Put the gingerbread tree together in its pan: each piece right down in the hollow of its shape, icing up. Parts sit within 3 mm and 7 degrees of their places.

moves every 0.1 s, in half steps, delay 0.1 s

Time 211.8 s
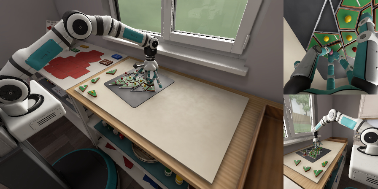C540 R505643456492599489554514583010t500486647i602467638m508510646r493510646l397466638e433538412

R499506498
R497504499
R497502499
hold
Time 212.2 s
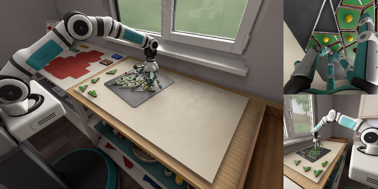C540 R505644456492599489554514583010t500487647i602467638m508510646r493511646l397466638e433539412

R499500498
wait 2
Rt500502499m499498499r501499500l498499499
R499498498t500501500m499500500r500500501l499500500
Rt500499500m500501500r500501500
Rm501501500r499501500
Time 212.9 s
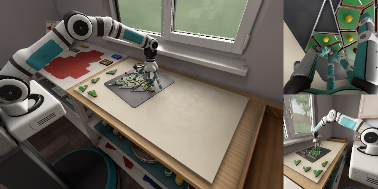C540 R505644456492599489554514583010t500486647i602467638m508511647r493511647l396466637e433539412

Rt500499500
Rt500498500m501501500r499502500
R499496498t500494500i501500499m503505500r496505500
R499492498i506498496m504506500r495507500l494498495
R499484498i508497494r496505500l492497493
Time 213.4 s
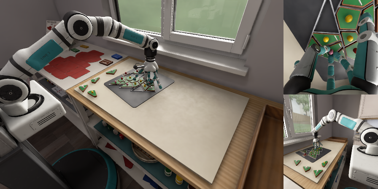C540 R505644456492599489554514583018t500482647i602467638m510513646r491514646l398467638e433539412

R497478499i508497493m502502500r498502500
R493476499500504500500i505498495l493498494
R483476502500508500500i504499497l493498494
R459476508500520500500i502500498l493498494
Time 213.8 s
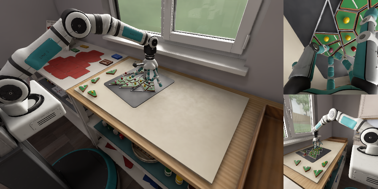C540 R504640456492599489556514582025t500479647i608465633m512516646r488517646l392465634e432536411

R431478515502534499500i504499496l496499496
R407482521501546497500
R390486523502556499500
R384490524502560499500l497499497
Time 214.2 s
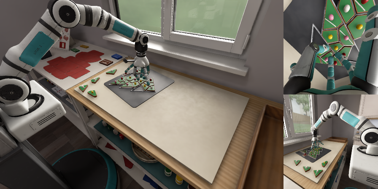C540 R487636460490599492577513563025t500479647i612464630m512516646r488517646l390464631e424526411

R382492525500560500500l497499498
R382494525500560500500
R382498525502560499500
R382498525502560499500
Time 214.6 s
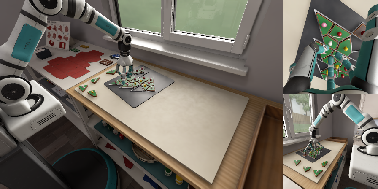C540 R458635467489599498598511517025t500479647i613463629m512516646r488517646l388464630e408511410

R382498525500560500500
R382498525500560500500
R384498524500560500500
R384496524500560500500
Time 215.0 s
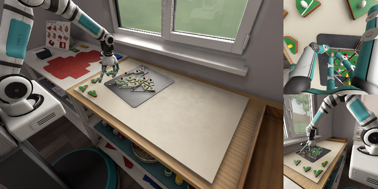C540 R432635473491600503596509472025t500479647i613463629m512516646r488517646l388464629e395505409

R387498525500560500500
R398502521500554500500
R413506518500546500500
R433508514500534500500
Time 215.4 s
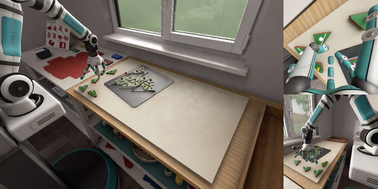C540 R412635478494600505579508440025t500479647i613463629m512516646r488517646l388464629e387502408

R453508509500524500500
R474506502501514502500
R488504499501506502500
R497502499500502500500
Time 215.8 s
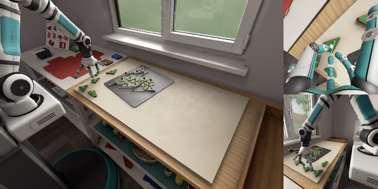C540 R403637480494600506569508428025t500479647i613463629m512516646r488517646l388464629e382501410

hold
hold
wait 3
R503498496
hold
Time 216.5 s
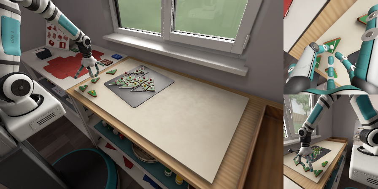C540 R403638480495600506568508427025t500479647i613463629m512516646r488517646l388464629e382502410

hold
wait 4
R499514498t500504499m498498500r501498500
R500528500t500503499i500500501m499499500r500499500
R500532500t500504498i496501504m498498499r501498499l504501503
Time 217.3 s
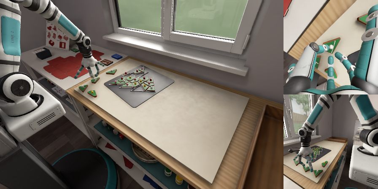C540 R403640480495600506568508427023t500481646i613463629m512516646r488516646l388464629e383503412

R499526498t500502500i499500500m499499500r501498500l499500500
R498518496t500503501m497497501r502497501
R501510497m498497501r502497501
R501506497t500504500m497496500r503496500
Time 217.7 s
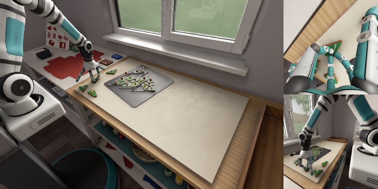C540 R403645480495600506568508427018t500484646i609464632m511514647r489514646l387464629e384505415

Rt500505500i504499496m497495500r504496500
Rt500500499m497496500r503496500
Rm501500500r503496500
Rt500504498m499498499r501499499l501500501
